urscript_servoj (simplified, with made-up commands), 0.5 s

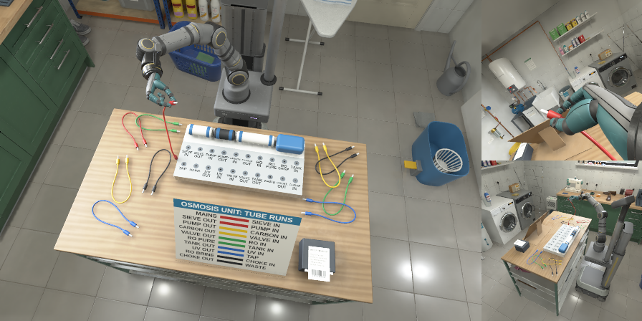R joints 70 17 38 62 62 67 12, 524 -140 428, 42 88 -22, 90 -43 0, 3, tips 13 29 104, 13 50 105, 5 38 53. Torso joints 467. Base. Camera 1077 151 1191, -45 -5 -89, -15 99 2
servoj([1.2266, 0.2957, 0.6653, 1.0906, 1.0822, 1.1679, 0.2176])
rq_move(247)
set_thumb([0.013, 0.029, 0.104])
set_index([0.013, 0.050, 0.105])
set_middle([0.005, 0.038, 0.053])
set_torso([0.467])
set_base([0.000, 0.000, 0.0000])

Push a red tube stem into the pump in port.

rq_move(255)
set_thumb([0.014, 0.039, 0.101])
set_index([0.015, 0.039, 0.101])
set_middle([0.005, 0.037, 0.053])
set_base([0.006, 0.011, -0.0002])
